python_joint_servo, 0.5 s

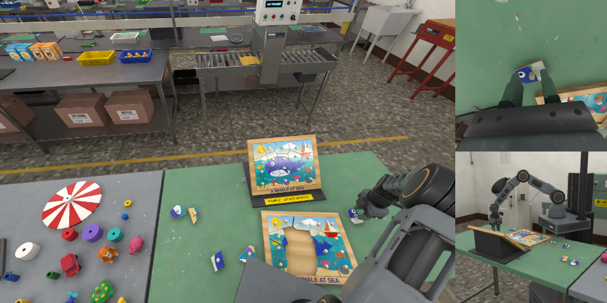R joints 21 52 90 0 39 52, 530 -182 48, 0 0 -100, -96 -29 0, 34. Torso joints 548. Base. Camera 14 197 776, 63 26 -74, 38 -92 0
arm.servo_j([0.370, 0.902, 1.572, -0.001, 0.672, 0.910])
arm.gripper.move(0.034)
torso.move(0.548)
base.move(0.000, 0.000, 0.000)

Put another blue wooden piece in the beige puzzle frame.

arm.servo_j([0.371, 0.959, 1.550, -0.001, 0.638, 0.908])
arm.gripper.move(0.020)
